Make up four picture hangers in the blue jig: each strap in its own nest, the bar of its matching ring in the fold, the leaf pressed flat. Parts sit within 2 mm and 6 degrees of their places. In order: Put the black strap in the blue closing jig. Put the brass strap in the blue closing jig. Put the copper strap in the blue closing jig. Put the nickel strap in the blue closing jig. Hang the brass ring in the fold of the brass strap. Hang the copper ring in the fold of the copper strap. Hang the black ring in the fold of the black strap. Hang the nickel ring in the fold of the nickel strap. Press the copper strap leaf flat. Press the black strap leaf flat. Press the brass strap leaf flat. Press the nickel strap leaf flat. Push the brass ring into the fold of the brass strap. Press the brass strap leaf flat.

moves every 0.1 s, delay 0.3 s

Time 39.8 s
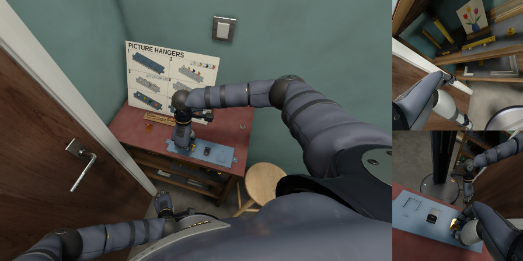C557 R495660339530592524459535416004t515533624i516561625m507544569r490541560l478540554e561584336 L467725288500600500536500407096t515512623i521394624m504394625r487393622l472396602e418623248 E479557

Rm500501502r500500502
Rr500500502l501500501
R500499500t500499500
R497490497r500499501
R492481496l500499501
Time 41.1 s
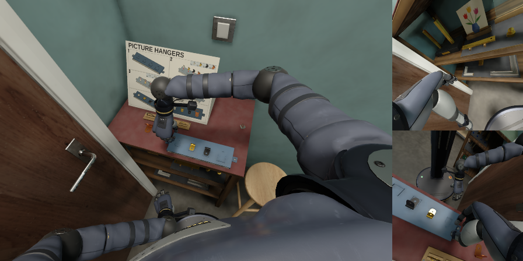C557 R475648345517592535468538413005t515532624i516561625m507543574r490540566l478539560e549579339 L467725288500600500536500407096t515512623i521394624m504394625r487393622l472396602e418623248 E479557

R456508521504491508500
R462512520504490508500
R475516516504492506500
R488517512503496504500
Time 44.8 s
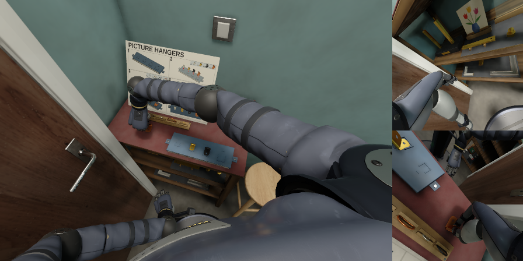C557 R443661365492589544481542411000t515539624i517550625m507544570r490540563l479539556e510583326 L467725288500600500536500407096t515512623i521394624m504394625r487393622l472396602e417623248 E479557

R523466492501502500500m500500497r500501497l500501498
R533467487501503500500
R540472484501503500500
R544477483501503500500m500501498r500501499l500501499
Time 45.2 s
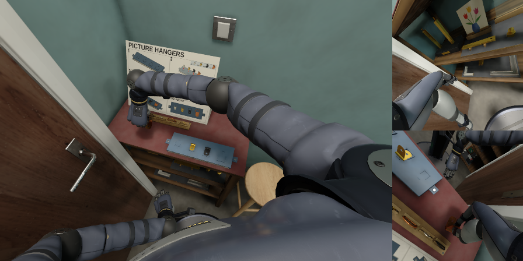C557 R446652364492589545479543412000t515539624i517550625m507544567r490540559l479540554e520580332 L467725288500600500536500407096t515512623i521394624m504394625r487393622l472396602e418623248 E479557

R546481483
R547485483500502500500
R548490482501503500500t502511496r500501499l500501499e552492499
R548493481e550491496
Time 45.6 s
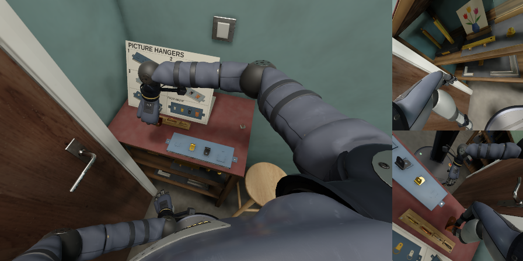C557 R462640358493588548476545414000t515539624i517550625m507544564r490541557l478541552e543575340 L467725288500600500536500407096t515512623i521394624m504394625r487393622l472396602e417623248 E478557

R548495481500502500500
R549498482500503500500
R549502482501503500500
R548505482501502500500
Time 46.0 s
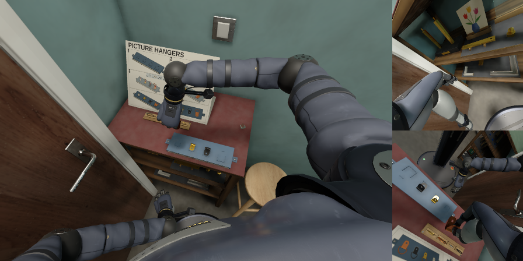C557 R482634350494587549473546416000t515539624i517550625m507545563r490542556l478542551e565571339 L467725288500600500536500407096t515512623i521394624m504394625r487393622l472396602e417623248 E479557

R548509482501502500500
R547513482501503500500
R544520482501503500500
R540526484501503500500
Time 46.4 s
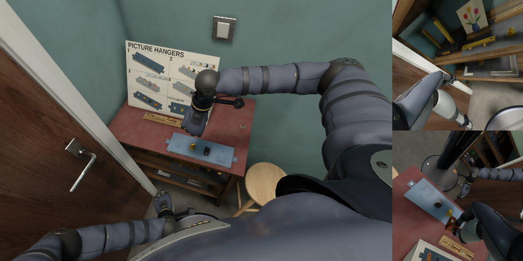C557 R503634342495586551469547417000t515539624i517550625m507545563r490542556l478542551e587570332 L467725288500600500536500407096t515512623i521394624m504394625r487393622l472396602e417623248 E479557

R531531488501502500500
R521533492501502500500
R510528496
R503520499
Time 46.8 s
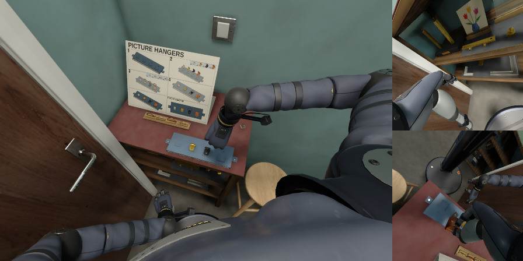C557 R523643334497585553466549420000t515539624i517550625m507545563r490542556l478542551e604569321 L467724288500600500536500407096t515512623i521394624m504394625r487393622l472396602e417623248 E479557

R500510500
hold
hold
hold
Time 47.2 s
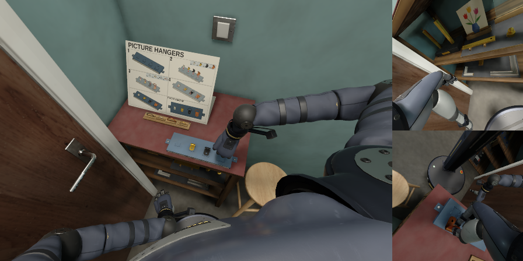C557 R528655332498585553464549421000t515539624i517550625m507545563r490542556l478542551e607571317 L467724288500600500536500407096t515512623i521394624m504394625r487393622l472396602e417623248 E478557

hold
R498501500499505499500
R498503500498509498500
R498503499498507498500
R498503498
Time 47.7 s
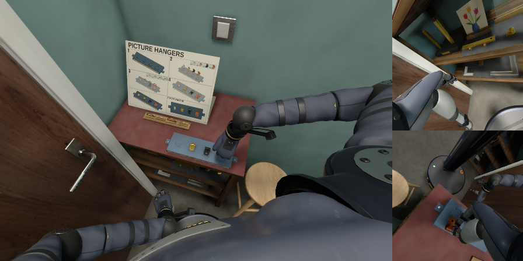C557 R528655332499585553464549421000t515539624i517550625m507545563r490542556l478542551e606572317 L467725288500600500536500407096t515512623i521394624m504394625r487393622l472396602e417623248 E479557

R499502497
R500501497
R499501496
R499501496
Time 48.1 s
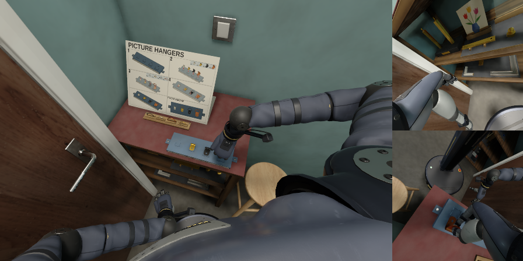C557 R528657332505586551458548423000t515539624i517550625m507545563r490542556l478542551e605573318 L467725288500600500536500407096t515512623i521394624m504394625r487393622l472396602e417623248 E479557

R498501495e499498502
R498500495499500500500
R498500494
R498500493499500501500
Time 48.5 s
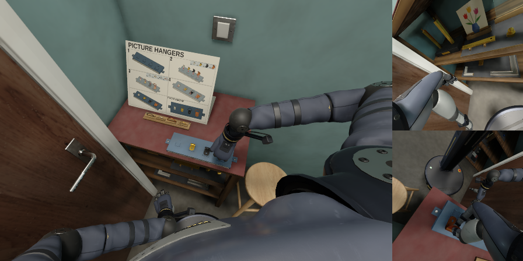C557 R527657330505586551458548423000t515539624i517550625m507545563r490542556l478542551e605574318 L467725288500600500536500407096t515512623i521394624m504394625r487393622l472396602e417623248 E479557

R498500493498500501500
R499501494497500501500
R499501497495500501500
R500501501493500502500
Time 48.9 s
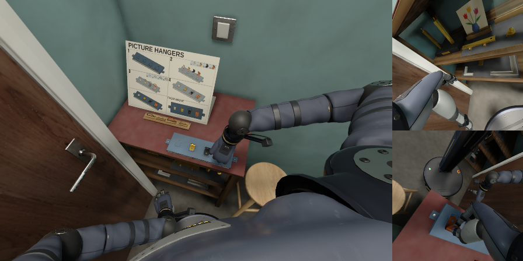C557 R527657327504586550458547422000t515539624i517550625m507545563r490542556l478542551e604574319 L467725288500600500536500407096t515512623i521394624m504394625r487393622l472396602e418623248 E479557

R501502503492500503500t503512496i502493497r499501500
R501502503491500503500
R500501502
Rt501509498i500494498
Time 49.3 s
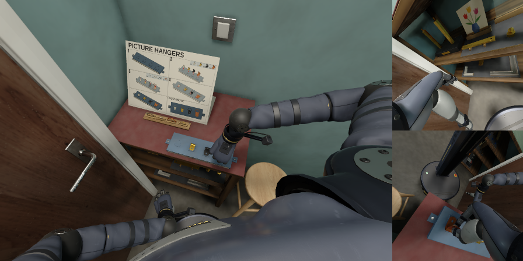C557 R526658326502590543457539419000t515539624i517549625m507545563r490542556l478542551e604573319 L467725288500600500536500407096t515512623i521394624m504394625r487393622l472396602e417623248 E479557

Rt500503499i500498499
Rt500499500i500501500
Rt500498500i500502500
Rt500497500i500503500
Rt500496500i499504500
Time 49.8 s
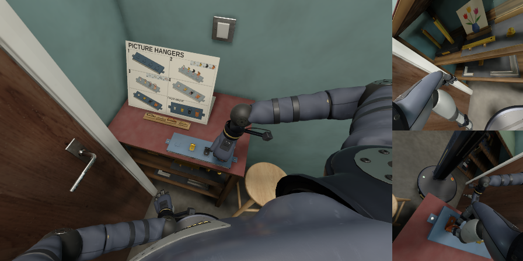C557 R526658327500593537456533417000t515539624i518550625m507545563r490543556l478542551e604573319 L467725288500600500536500407096t515512623i521394624m504394625r487393622l472396602e417623248 E479557

Rt500494500i498508500m500499505r501498503l501498503
Rt500496500i498507500m500498507r501497504l501497504
Rt500499500i499505500m500499505r500498506l500499504
Rt500501500l500499502
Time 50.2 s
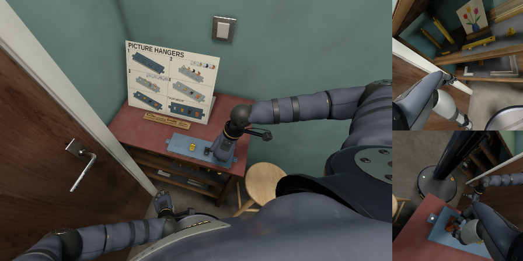C557 R526658327500593537456533416000t515535624i518553625m507545563r490543556l478542551e604573319 L467725288500600500536500407096t515512623i521394624m504394625r487393622l472396602e417623248 E479557

Rm499500502l500500502
Rt500501500i499501500r500500502
Rm500500502r500500502l501500502
Rm500500502r500500502
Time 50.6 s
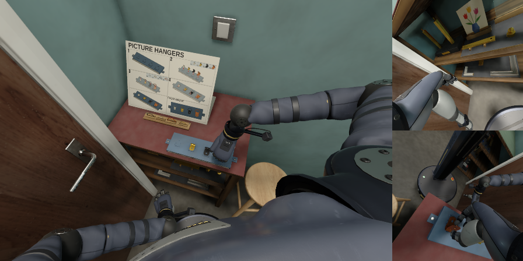C557 R526658327500593537456533416004t515532624i516560625m507543569r490540562l478540555e604573319 L467725288500600500536500407096t515512623i521394624m504394625r487393622l472396602e417623248 E479557

Rm500500502r500500502l500500502
R500498499i500501500m500500502l500500502
R501490496m500501502r500500501
R501481493499501500500
R503479497495506501500
R506483504492511501500
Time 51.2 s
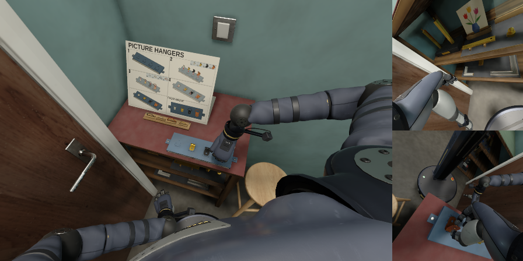C557 R526658327500593537456533416004t515533624i515561625m506543573r490540565l478539559e604573319 L467725288500600500536500407096t515512623i521394624m504394625r487393622l472396602e417623248 E479557

R510488513490513501500
R513492520489514502500
R516495525488515504500
R520496529489516504500
